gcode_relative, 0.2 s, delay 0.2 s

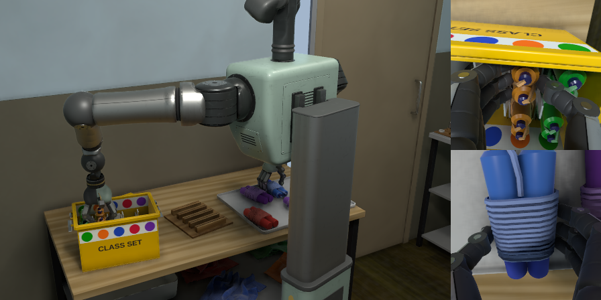R 522 -479 30, -1 0 -100, 22 98 0, 72, tips 0 -47 145, 23 42 147, 0 42 147, -23 42 147. L 523 377 157, 2 -3 -100, 38 92 -2, 26, tips 0 21 145, 23 -19 146, 0 -22 147, -23 -22 147. Base. Camera -862 1020 963, 71 -62 -35, -66 -75 -1

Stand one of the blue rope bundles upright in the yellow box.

T1 G91 G1 X0.6 Y0.2 Z10.2 A0.0 B0.0 C0.0 S53.0
T1 M100 (thumb) 0.0 2.2 -0.3
T1 M100 (index) 0.0 -2.3 -0.2
T1 M100 (middle) 0.0 -2.4 -0.2
T1 M100 (ring) 0.0 -2.4 -0.1
T2 G91 G1 X0.0 Y0.0 Z0.0 A0.0 B0.0 C0.0 S12.9
T2 M100 (thumb) 0.0 22.2 8.0
T2 M100 (index) 0.0 -12.9 4.0
T2 M100 (middle) 0.0 -13.9 4.0
T2 M100 (ring) 0.0 -14.8 4.9
